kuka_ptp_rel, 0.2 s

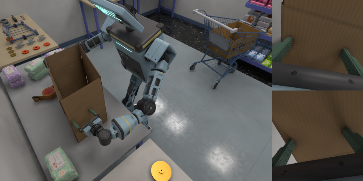R joints 64 39 -33 52 140 -99 88, 534 -287 257, -10 100 1, -100 -10 0, 110. L joints 66 25 -28 52 127 -79 93, 617 165 262, 10 -100 0, -100 -10 -1, 110. Torso joints 472. Base. Camera 753 810 1098, -46 -51 -73, -74 67 -1

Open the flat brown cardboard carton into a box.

R: PTP_REL {A1 -1.90, A2 1.69, A3 -2.19, A4 5.72, A5 2.36, A6 -0.83, A7 0.19}
L: PTP_REL {A1 1.66, A2 -2.00, A3 0.36, A4 -3.42, A5 -1.60, A6 4.48, A7 -1.02}
L: GRIP(109.7)
